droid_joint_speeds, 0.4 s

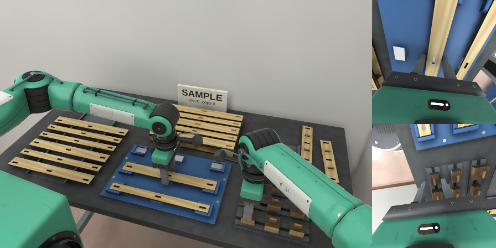R joints 109 70 -114 118 -87 82 -50, 489 -369 61, -1 0 -100, 99 12 -1, 39. L joints 89 4 -96 86 89 -83 -2, 546 -105 23, 0 -1 -100, -99 -11 0, 45. Torso joints 549. Base. Camera -54 -440 731, 73 33 -60, 40 -91 -1

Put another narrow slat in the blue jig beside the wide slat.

[-0.01, 0.00, 0.01, 0.00, 0.00, 0.00, 0.00, 0.65, 0.12, 0.25, 0.08, 0.18, 0.10, -0.11, -0.08, 0.68, 0.000, 0.000, 0.000, 0.000]
